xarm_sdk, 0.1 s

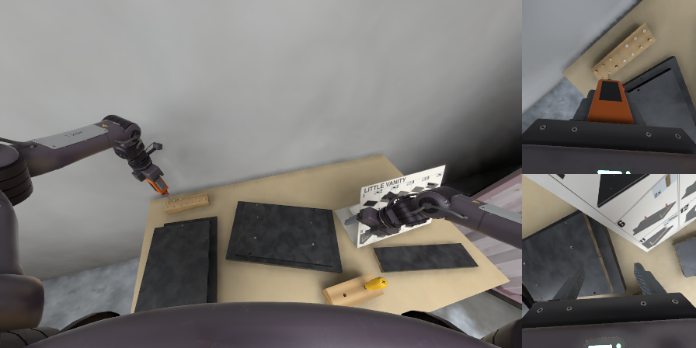R 405 -375 925, 17 25 -95, -33 -90 -29, 80. L 571 433 981, 1 0 -100, -49 -87 0, 42. Base. Head 0 50. Camera 134 0 1573, 64 0 -77, 0 -100 0
right.set_servo_cartesian([405.0, -375.3, 925.3, -162.9, -3.8, -21.7])
right.set_gripper_position(621)
left.set_servo_cartesian([571.1, 432.9, 981.1, -179.8, -0.4, -29.1])
left.set_gripper_position(323)
base.move(0.0, 0.0, 0.0)
head.move(-0.1, 49.9)

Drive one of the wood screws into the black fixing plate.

right.set_servo_cartesian([404.6, -375.3, 925.6, -162.8, -3.8, -21.7])
right.set_gripper_position(618)
left.set_servo_cartesian([570.2, 432.9, 977.1, -179.8, -0.4, -29.1])
left.set_gripper_position(246)
base.move(0.1, 0.0, 0.0)
